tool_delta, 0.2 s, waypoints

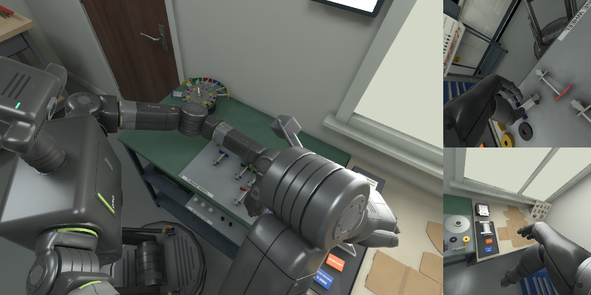R 176 403 139, 0 100 0, 98 0 22, 96, tips 15 -12 123, 21 106 124, 4 106 125, -13 107 122, -28 104 102. L 124 882 381, 32 95 4, 67 -26 69, 16, tips 15 -31 124, 24 -62 126, 6 -62 125, -10 -40 66, -21 -39 59. Base. Camera 943, -1 80 59, 100 1 0

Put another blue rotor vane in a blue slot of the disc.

R500500500500500500500 L501499505500500500501t500500500i500500500m500500500r500500500l500500500 B500500500
